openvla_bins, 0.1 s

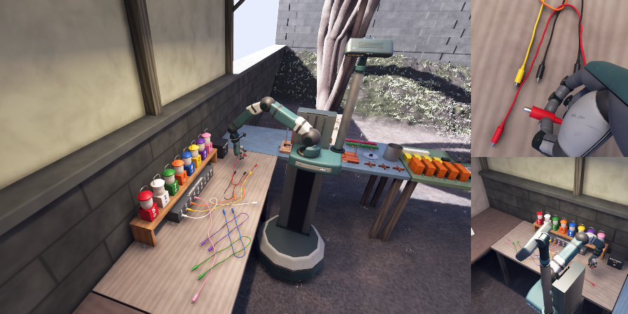R 71 -9 1757, 64 48 60, -42 87 -25, 1, tips 18 35 106, 20 57 108, 6 45 63. Base. Camera 1752, 2 -86 -51

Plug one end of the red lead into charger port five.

125 125 123 138 149 144 0 128 128 128 128 128 128 128 128 128 128 128 128
